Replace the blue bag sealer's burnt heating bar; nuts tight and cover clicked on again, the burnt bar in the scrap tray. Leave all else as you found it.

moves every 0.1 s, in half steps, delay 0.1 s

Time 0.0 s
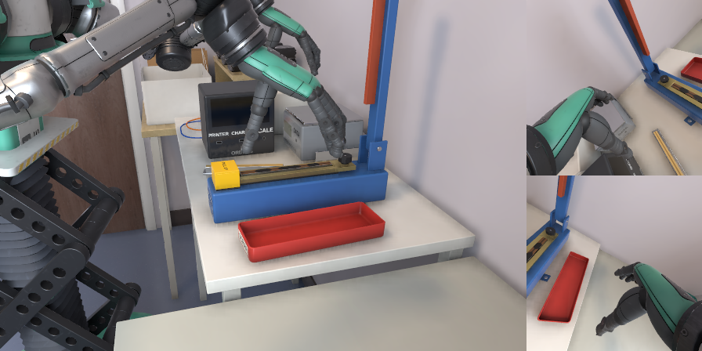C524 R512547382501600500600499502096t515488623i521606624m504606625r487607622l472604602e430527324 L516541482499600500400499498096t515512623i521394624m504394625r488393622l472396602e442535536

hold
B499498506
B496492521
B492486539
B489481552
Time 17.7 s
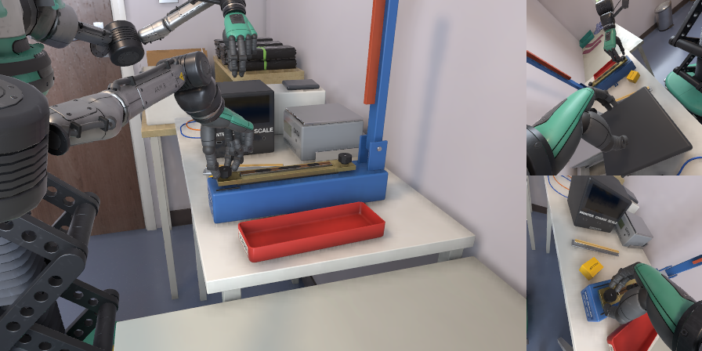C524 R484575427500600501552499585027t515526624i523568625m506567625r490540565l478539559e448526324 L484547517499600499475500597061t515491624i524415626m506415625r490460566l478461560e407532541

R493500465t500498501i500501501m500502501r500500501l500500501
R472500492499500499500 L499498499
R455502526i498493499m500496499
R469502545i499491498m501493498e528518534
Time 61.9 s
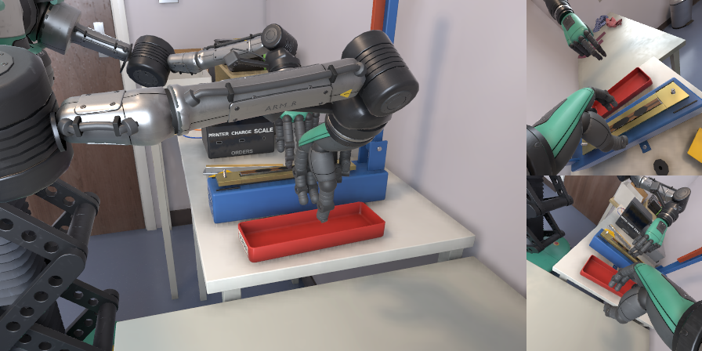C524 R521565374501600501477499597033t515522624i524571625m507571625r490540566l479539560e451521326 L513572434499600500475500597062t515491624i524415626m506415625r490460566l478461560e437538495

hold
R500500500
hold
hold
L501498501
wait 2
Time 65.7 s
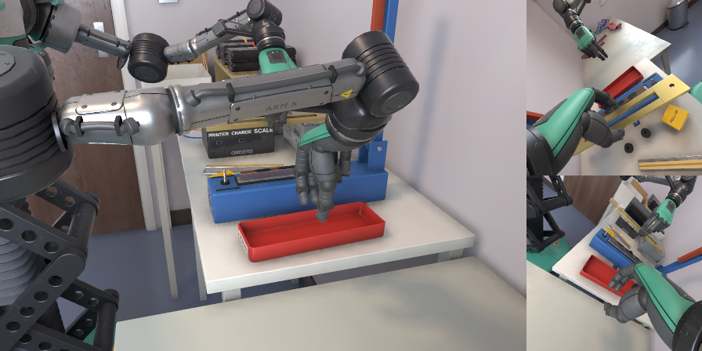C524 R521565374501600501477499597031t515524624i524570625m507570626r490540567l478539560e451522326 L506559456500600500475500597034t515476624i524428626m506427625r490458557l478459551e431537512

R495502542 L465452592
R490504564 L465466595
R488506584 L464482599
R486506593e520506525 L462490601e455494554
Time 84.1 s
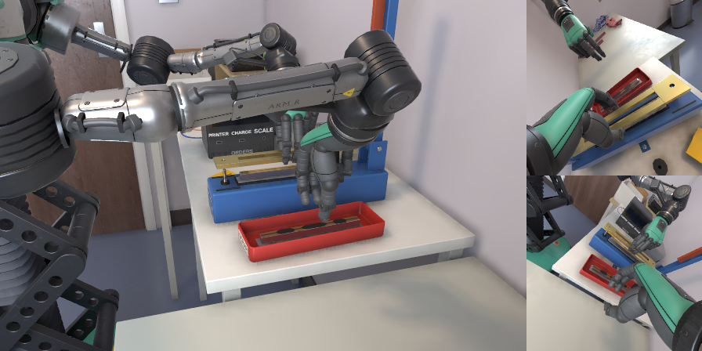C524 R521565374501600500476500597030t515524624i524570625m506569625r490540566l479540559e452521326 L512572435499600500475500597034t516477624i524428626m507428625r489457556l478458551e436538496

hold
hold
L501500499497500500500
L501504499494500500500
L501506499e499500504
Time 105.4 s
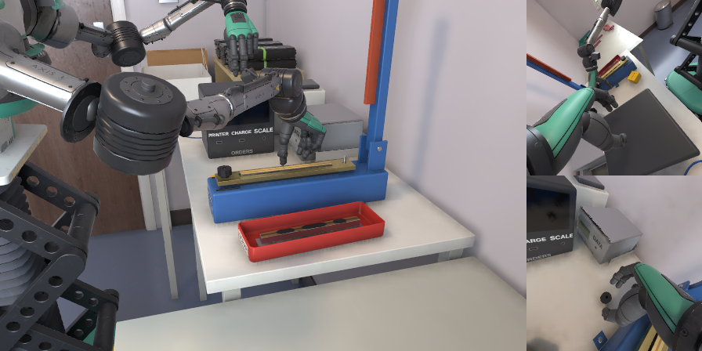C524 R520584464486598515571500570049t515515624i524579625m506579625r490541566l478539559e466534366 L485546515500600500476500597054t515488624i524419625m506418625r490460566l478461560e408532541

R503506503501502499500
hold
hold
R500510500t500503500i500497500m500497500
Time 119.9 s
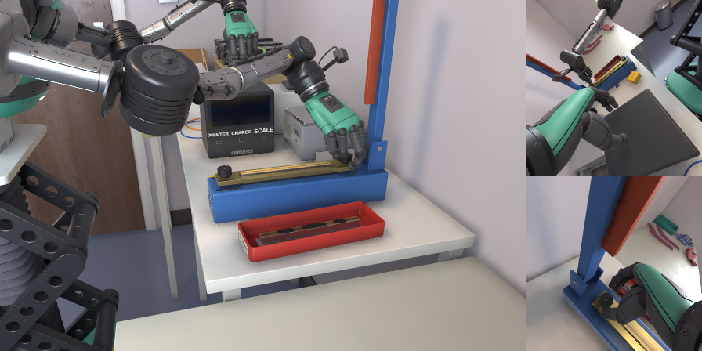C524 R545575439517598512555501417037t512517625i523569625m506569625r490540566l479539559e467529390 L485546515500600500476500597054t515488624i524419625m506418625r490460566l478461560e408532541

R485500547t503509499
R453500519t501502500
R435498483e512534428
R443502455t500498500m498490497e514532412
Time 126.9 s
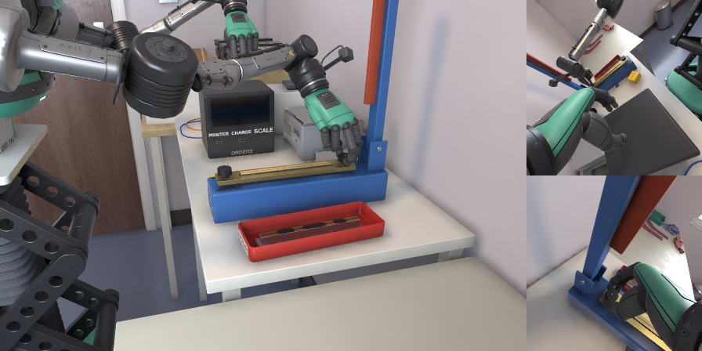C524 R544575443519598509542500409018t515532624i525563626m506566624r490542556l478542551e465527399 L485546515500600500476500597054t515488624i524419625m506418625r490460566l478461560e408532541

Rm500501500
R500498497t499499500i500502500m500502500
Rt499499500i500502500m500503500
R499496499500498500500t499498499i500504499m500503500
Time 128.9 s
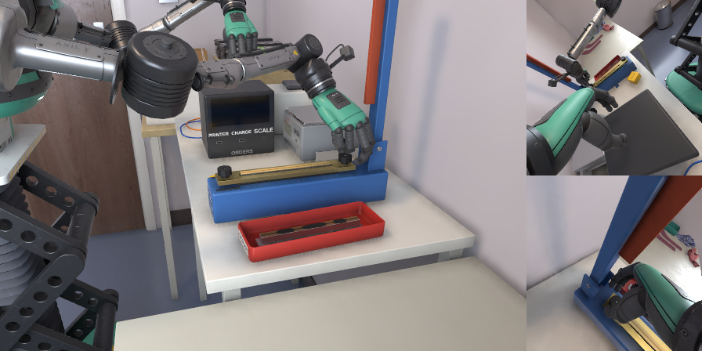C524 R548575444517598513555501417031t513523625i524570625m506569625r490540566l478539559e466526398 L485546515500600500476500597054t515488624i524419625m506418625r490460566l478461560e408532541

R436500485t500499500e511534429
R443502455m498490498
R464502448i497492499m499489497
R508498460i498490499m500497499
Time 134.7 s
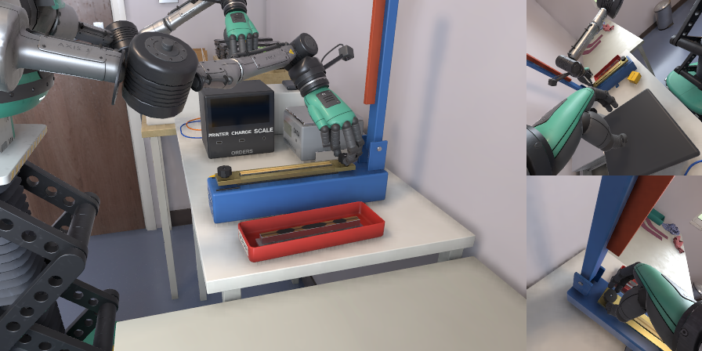C524 R544574442519598510542501409026t512527624i525568625m505568625r490543556l478542551e465527399 L485546515500600500476500597054t515488624i524419625m506418625r490460566l478461560e408532541

R476470493497474500500t503496500m501502500r500498507l501498506
R462480487496458501500r500500504
R446488483493444501500r500500504l500500503
R436490482492434500500r500500502l500500502
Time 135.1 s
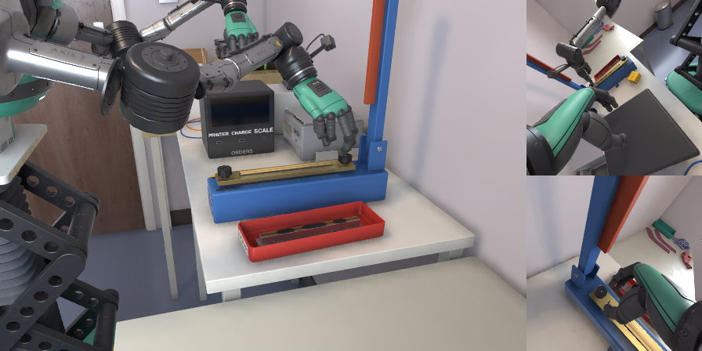C524 R537568441517598511562498421034t515522624i524571625m506571625r490541562l479539557e468529386 L485546515500600500476500597054t515488624i524419625m506418625r490460566l478461560e408532541

R432494481492430500500r500500502l500500502e497510387
R432494481493428501500
R431496482493428501500r500499501
R431498482493426501500r500499501
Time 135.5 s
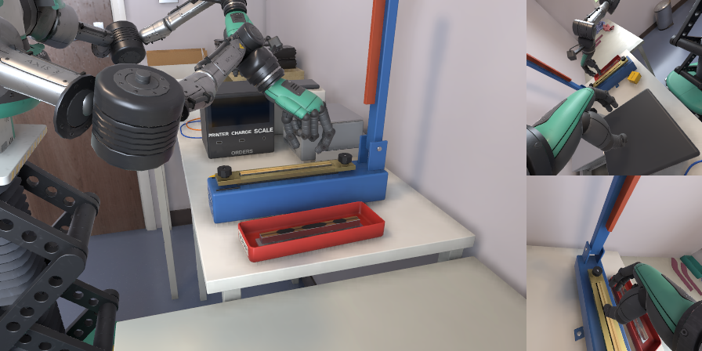C524 R523567437511599512593494463034t515522624i524571625m506571625r490541565l478539559e467532363 L485546515500600500476500597054t515488624i524419625m506418625r490460566l478461560e408532541

R431500482492426503500
R433498482490428501500r500500501e473480417
R433498482492428500500r500500501e471474424
R432498483493428501500
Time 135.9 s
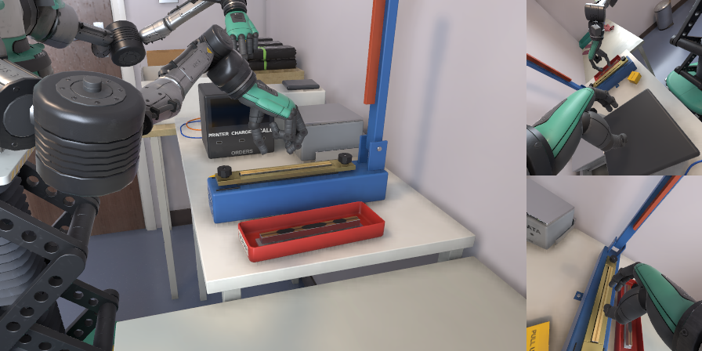C524 R506567433505600508597493523034t515522624i524571625m506571625r490541566l478539559e459528340 L485546515500600500476500597054t515488624i524419625m506418625r490460566l478461560e408532541

R432502483493428501500
R435502483493428501500
R438504483493432501500
R443506486494438503500
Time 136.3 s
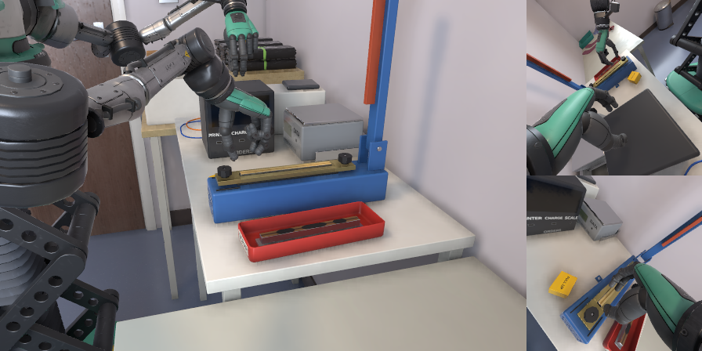C524 R493567430502600504577496564034t515522624i524571625m506571625r490540566l478540559e454525330 L485546515500600500476500597054t515488624i524419625m506418625r490460566l478461560e408532541

R456508490496452501500
R470506493497466500500
R486502497499482501500
hold
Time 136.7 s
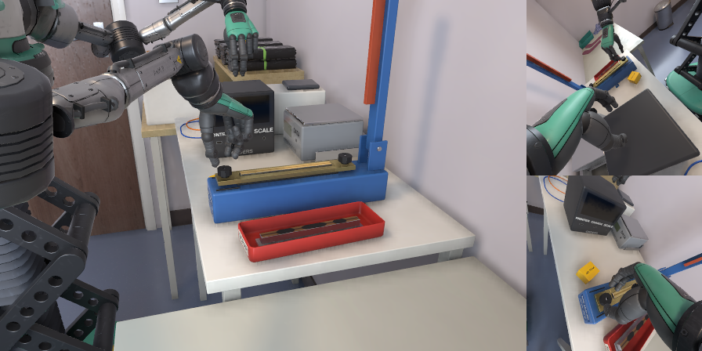C524 R484569428501600501553499585034t515522624i524571625m506571625r490540566l478540559e450523325 L485546515500600500476500597054t515488624i524419625m506418625r490460566l478461560e408532541

hold
R500500500
R500502500t500502500i500498500m500498500
R501516496t500504500
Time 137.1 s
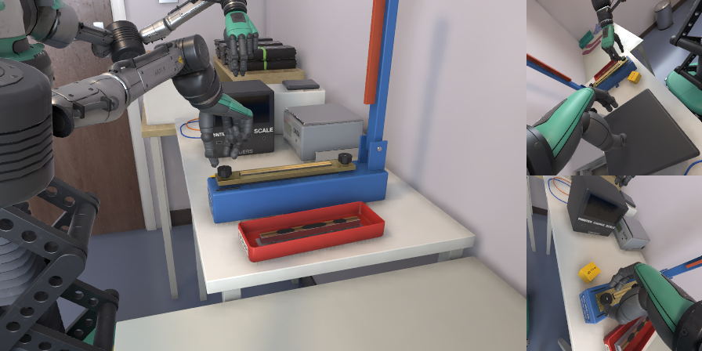C524 R484569428500600501552499585033t515522624i524571625m506571625r490540566l478540559e450523325 L485546515500600500476500597054t515488624i524419625m506418625r490460566l478461560e408532541

R503528492t501516497i499493499m500493498r500500498l501500499
R501528493499500499500t500502500i500499500m500498500r500499500l501500500
R503522500t500497501m500501501
R518514513t500492502i501503501r500500501e513502513
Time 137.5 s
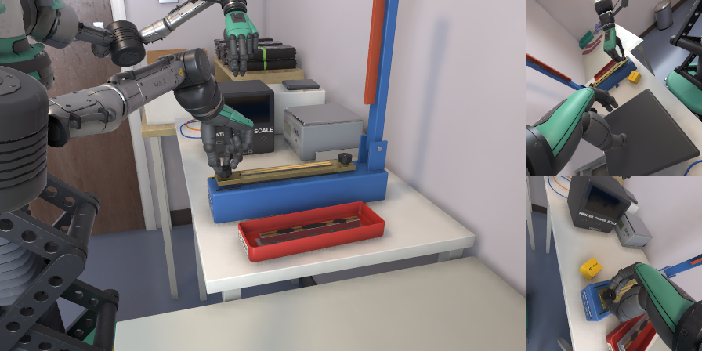C524 R484574427501600500552499585025t515528624i524568625m506567625r490540566l479539559e449524324 L485546515500600500476500597054t515488624i524419625m506418625r490460566l478461560e408532541

R527506524m500502500l500500501
R492498528i500501500
R451498524t499506499m500502500
R441500500t502510499
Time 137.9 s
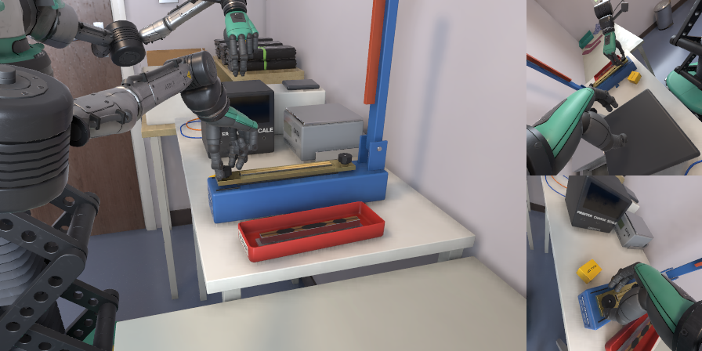C524 R485575431501600500552500585038t512516625i524569626m506569625r490540566l479539560e452525327 L485546514500600500476500597054t515488624i524419625m506418625r490460566l478461560e408532541

R463498469t502508499
R504498448t501502500
R544500447
R571502466500502500500t500499500m499494499
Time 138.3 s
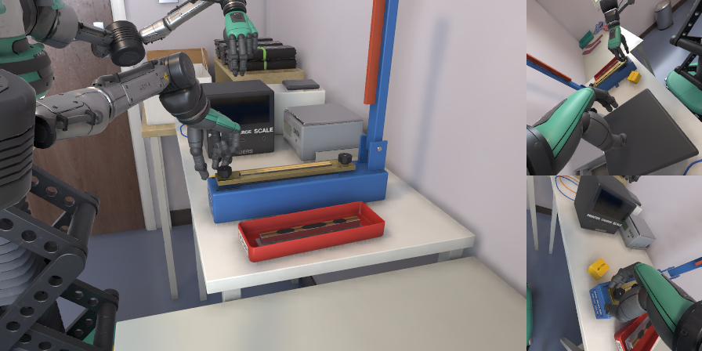C524 R479575426501600501551499586034t515525624i524569625m508579627r490540566l479539560e447523322 L485546515500600500476500597054t515488624i524419625m506418625r490460566l478461560e408532541

R573504491t500499500m498486498
R541502524i497491499
R495498551m500499500
R455498551m500502500
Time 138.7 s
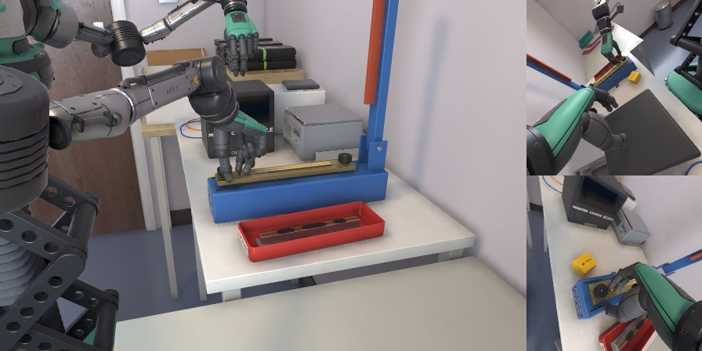C524 R490575426500600501552499585028t515525624i524568625m506567625r490540566l479539560e449523324 L485546514500600500476500597054t515488624i524419625m506418625r490460566l478461560e408532541

R432498534i500501500e509506511
R434498502t509504500m500501500
R459498471t511508500
R505500449t502502500
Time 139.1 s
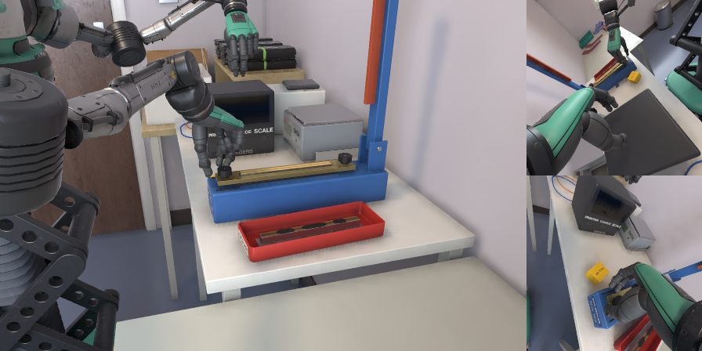C524 R478575429501600501552499585030t516524624i523569625m506569625r490540566l479539560e449524324 L485546515500600500476500597054t515488624i524419625m506418625r490460566l478461560e408532541

R545500446
R572502464
R573504491t499500500m497487497
R541502524i497491499
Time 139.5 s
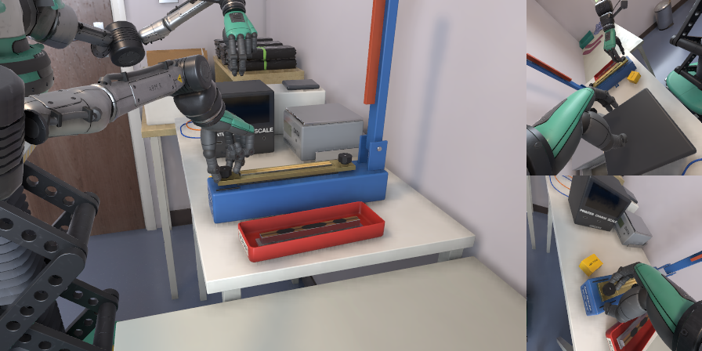C524 R487575423501600501551499586033t516524624i525574626m506571626r490540566l479539560e446522321 L485546516500600500476500597054t515488624i524419625m506418625r490460566l478461560e408532541

R496500550m500499500
R455498551
R431498533i501501500
R431498502t509503500m500501500
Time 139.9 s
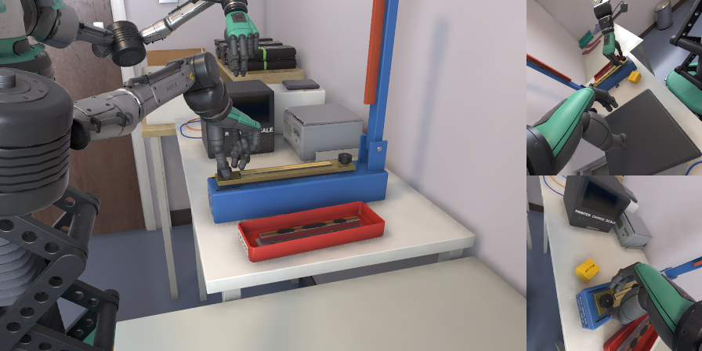C524 R486575430501600500552499585034t504519624i523568625m506568625r490540566l479539560e451525327 L486546514500600500476500597054t515488624i524419625m506418625r490460566l478461560e408532540

R457498472t512508500
R507498448t503502500
R545500446t500501500e476470468
R572502464t499500500
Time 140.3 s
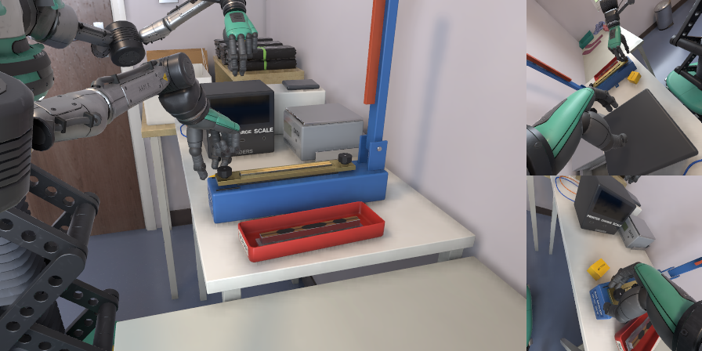C524 R479575426501600502551498586034t516525624i524569625m509579627r490540566l479539560e447524322 L485546515500600500476500597054t515488624i524419625m506418625r490460566l478461560e408532541

R573504491t499500500m497486498
R543502522i496491499
R496500550i499497500m500499500
R455498551
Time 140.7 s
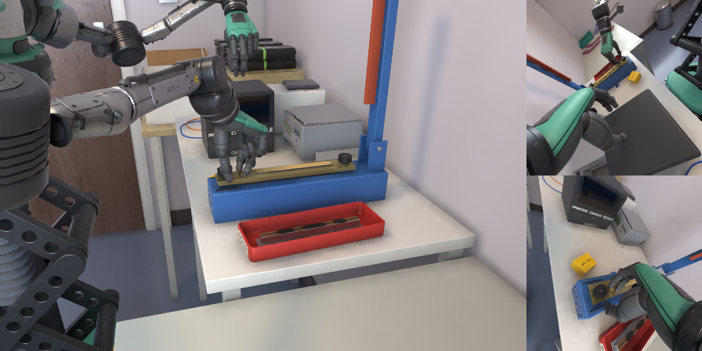C524 R490575426500600501552499585028t515524624i524569625m506567625r490540566l479539560e449523324 L486546514500600500476500597054t515488624i524419625m506418625r490460566l478461560e408532541

R431498533i500501500m501503500
R431498502t509503500
R455498472t513508500m500501500
R505500449t503503500
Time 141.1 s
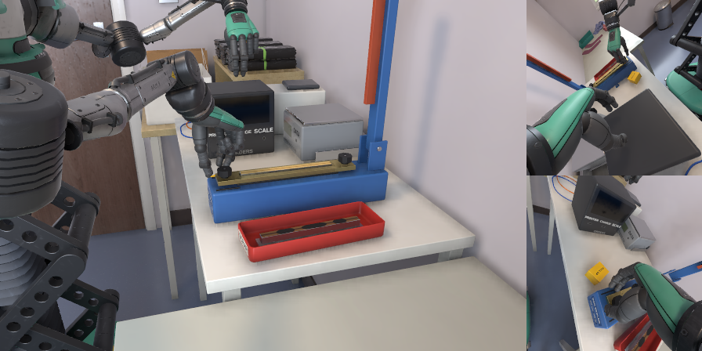C524 R479575430501600501552499585031t514523624i523569625m507570625r490540566l479539560e451525326 L485546515500600500476500597054t515488624i524419625m506418625r490460566l478461560e408532541

R545500446t500501500
R572502464t499499500m499495499
R582504488t499499500m497486497
R551502520i497493499m498490498e530506532
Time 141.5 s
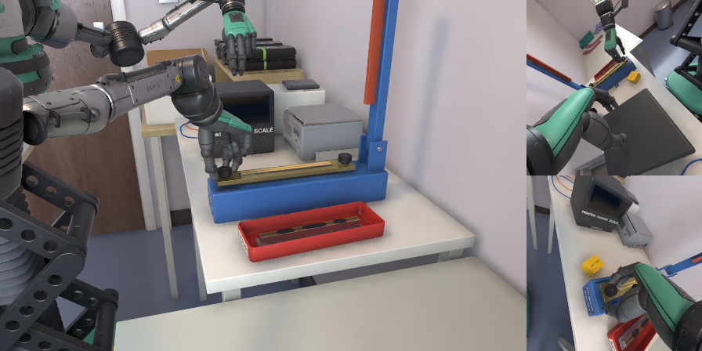C524 R486575424501600501551499586034t516525624i525575626m507572626r490540566l479539560e446522321 L484546516501600500476500597054t515488624i524419625m506418625r490460566l478461560e407532541

R499500550m499498500e534512539
R454498550i500499500m500501500
R428498533i500500501
R431498502t508503500m500502500
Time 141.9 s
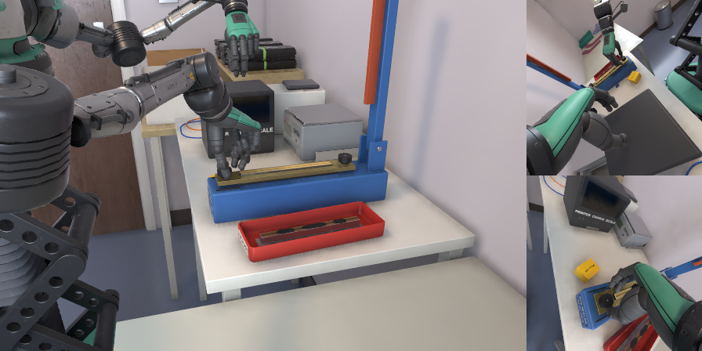C524 R486575430501600500552499585033t503520624i524569625m506568625r490540566l479539560e452524327 L486546514500600500476500597054t515488624i524419625m506418625r490460566l478461560e408533540

R455498472t513507500i500501500
R505500449t503503500
R541500450t500501500
R545502480t499500500m499495499
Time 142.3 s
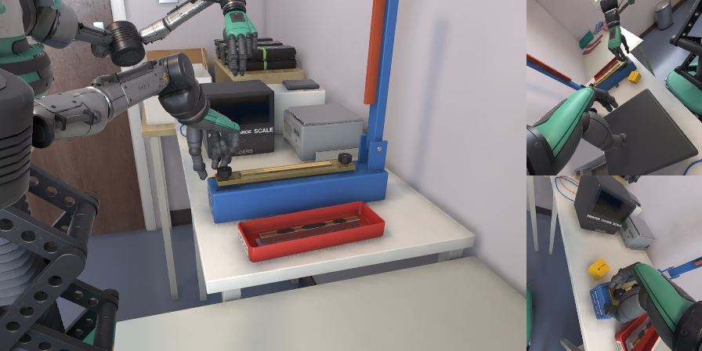C524 R479575426500600502551498586033t516525624i524569625m509577626r490540566l479539560e447523322 L485546515500600500476500597054t515488624i524419625m506418625r490460566l478461560e408532541

R535502510m496487498
R517502517i498497500m498487498
hold
Ri500499500m499500500
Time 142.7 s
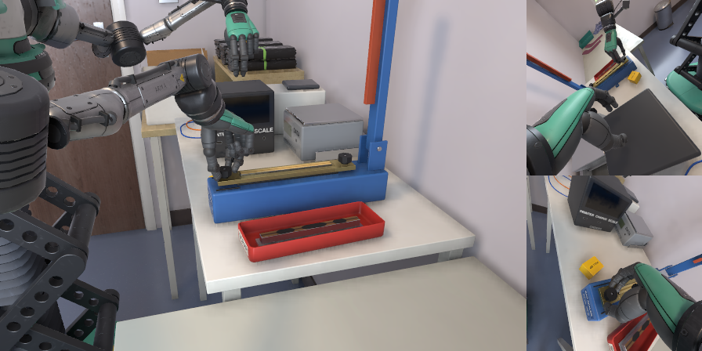C524 R485575427500600501552499585028t515525624i523570626m506567625r490540566l479539560e449524324 L486546514500600500476500597054t515488624i524419625m506418625r490460566l478461560e408532541

Rm500503500
hold
hold
hold
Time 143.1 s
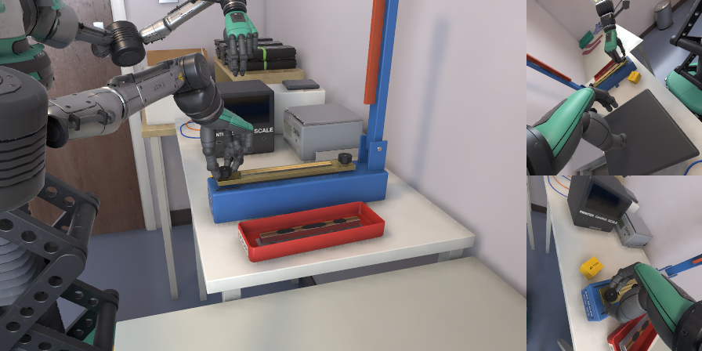C524 R484575427501600501552499585029t515525624i524569625m506569625r490540566l479539560e449524324 L485546515500600500476500597054t515488624i524419625m506418625r490460566l478461560e408532541

R500502500
hold
hold
hold
R500498500t500504500i500495500m500496500
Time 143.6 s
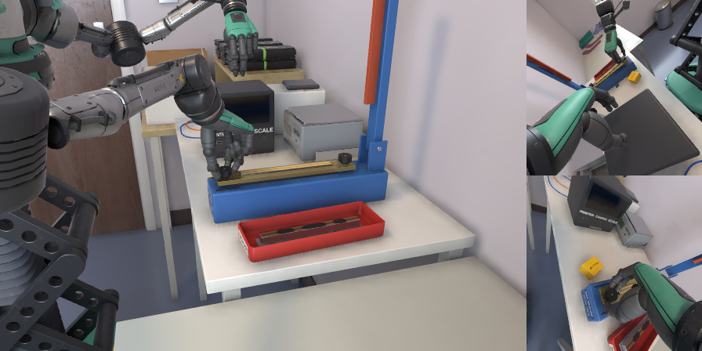C524 R484575427501600501552499585029t515525624i524569625m506569625r490540566l479539560e449524324 L485546515500600500476500597054t515488624i524419625m506418625r490460566l478461560e408532541

R500496500
Rt500504500i500494500m500496500
Rt499504500i500500499m500496500
R500500500m500496500
Rt500499500i500498499m500501500
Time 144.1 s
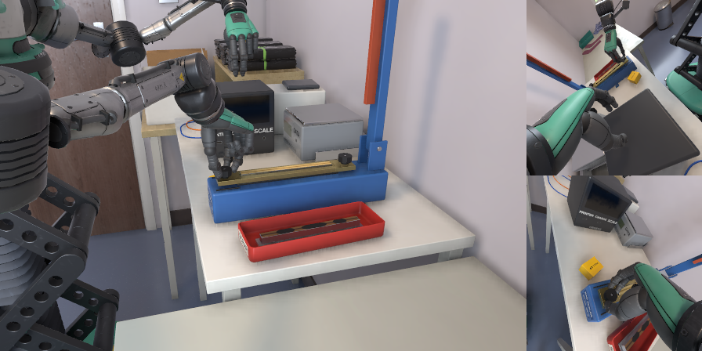C524 R484575427501600501552499585022t515529624i524567626m506565625r490540566l479539560e449524324 L485546515500600500476500597054t515488624i524419625m506418625r490460566l478461560e408532541

R500500500500512500500t501512497i499490498m500496498r500500498l500500499
R500500500500526500500t502522492i498485496m500490495r500500497l500500497
R499500499500532500500t502524491i498486496m500489495
R500498500499534499500t504524491i498486496m500490496r500500497l501500497
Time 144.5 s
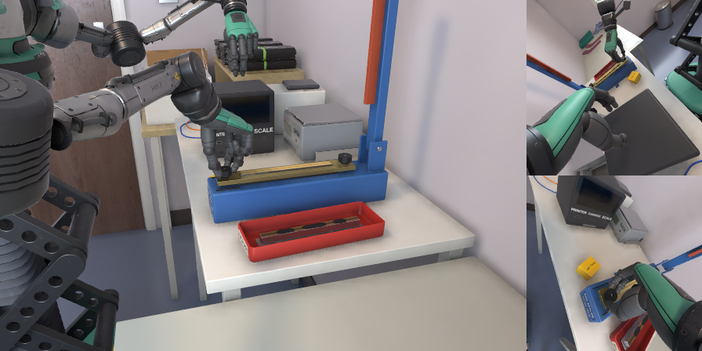C524 R484575427501600501562499578018t514530624i524564625m506563624r490540564l479540558e449524325 L485546515500600500476500597054t515488624i524419625m506418625r490460566l478461560e408532541

R500498500499534499500i497486496r500500497l501501498e509504511
R500498500500532500500t507525491i497486496m499488496l501501498
R501498499500532500500t509529488i497485495m499486494r500500497l500500498
R501500499500534500500t511532486i497484494m499484493l500500498
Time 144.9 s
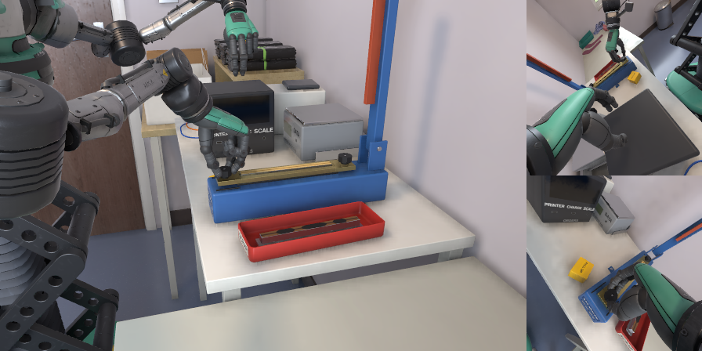C524 R484575427501600501581499559017t510531623i525562625m506564625r490540561l479540555e451527327 L485546515500600500476500597054t515488624i524419625m506418625r490460566l478461560e408532541

R501500499500534500500t512532486i496484494r500500497l500500498
R501498499500532500500t514532485m499484492l500501498
R503498497497520500500t516532486m498483492r500501498l500501498
R501498496497508500500
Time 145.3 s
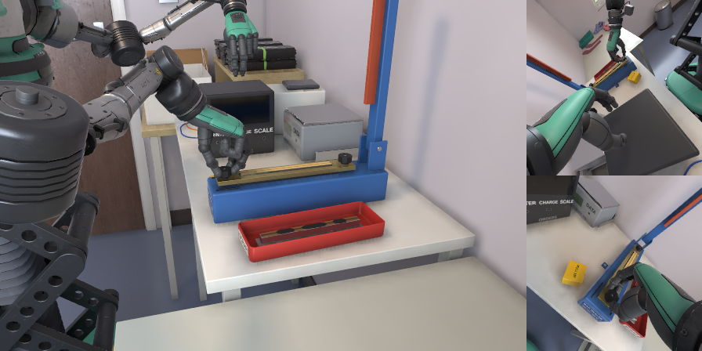C524 R484575428501600501591499542016t506532623i525561625m507564625r490540558l479541552e452529330 L485546515500600500476500597054t515488624i524419625m506418625r490460566l478461560e408532541

Rt519532486l500501499
Rt520532485r499501499
Rt515525491i497488496m500488495
R500500500t504509498i499495499m501497499r500501500
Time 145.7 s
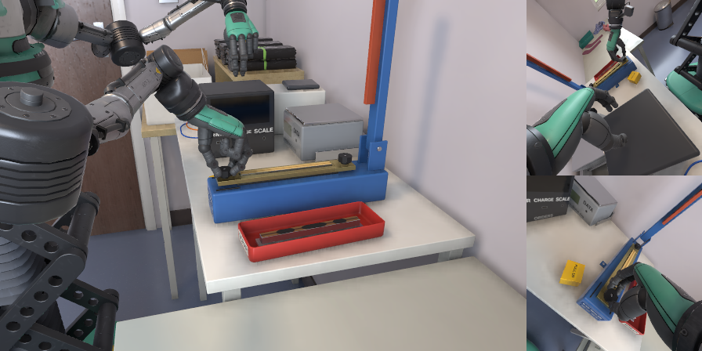C524 R484575427501600500591499541015t509532623i525563625m504561624r490541557l478542551e453529331 L485546515500600500476500597054t515488624i524419625m506418625r490460566l478461560e408532541

Rt498499500i499499500m501503501r501499501l500499500
Rt498499500i499500500m500504501
Rt499498499i499501499m500504500
R500498500t500498499i500501499m500504500
R500494500t502493500i500505499m500506500r500500501l501500501
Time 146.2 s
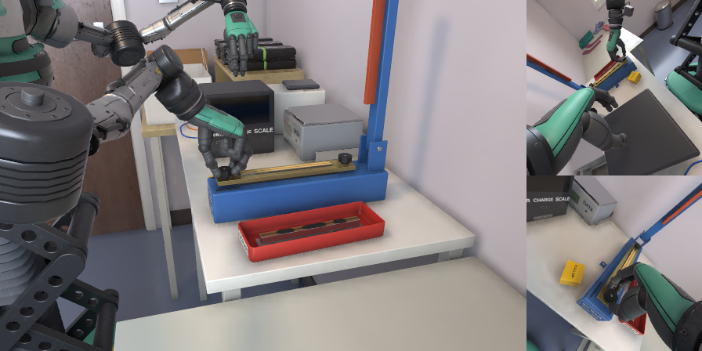C524 R484575427501600500591499541020t506530623i525564626m505565625r491540557l478541551e453530331 L485546515500600500476500597054t515488624i524419625m506418625r490460566l478461560e408532541

R499478499t505488501i500512500m501511500r499500503l501498503
R497468503500498500500t506485501i499516500m501515500r499499504l501499505
R497476523500492500500t505483501i499517500m501518500r499500506
R496494550500484500500t504483501i499516501m500518501l500500502
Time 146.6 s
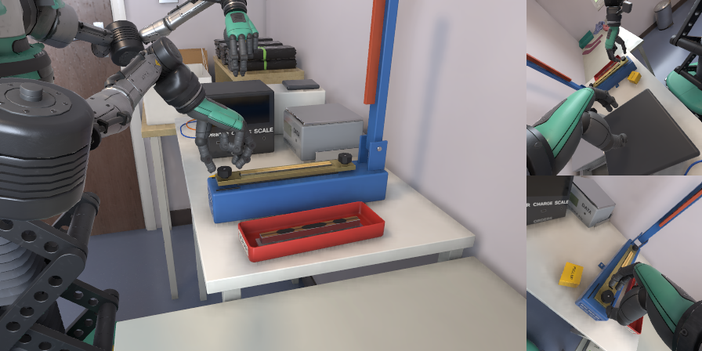C524 R484571427501600500591499541042t511519624i525575625m506576625r490540560l479540554e453528331 L485546515500600500476500597054t515488624i524419625m506418625r490460566l478461560e408532541

R492508574500478500500i499511500m500511500r500501503l500500502e531512556
R489518588500472500500m500504500r500500502e533516566
R489536579500468500500l500500502e521522555
R492552559500470500500r500500501l500500502e509524540
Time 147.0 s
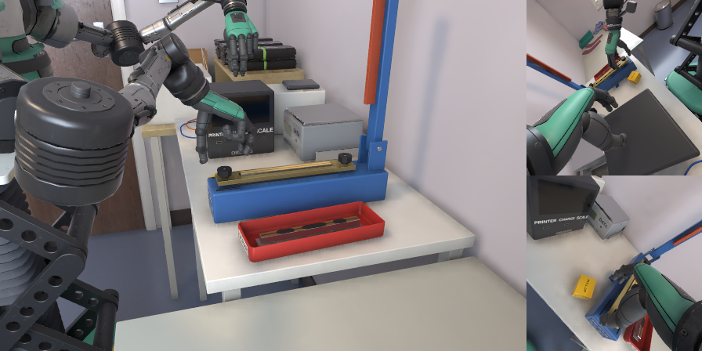C524 R483572441501600500584499555074t514502624i524591625m506592625r490540565l479540557e460531342 L485546515500600500476500597054t515488624i524419625m506418625r490460566l478461560e408532541

R495552537501478499500e500520520
R496542518503486500500
R499524504503492500500l500499501
hold
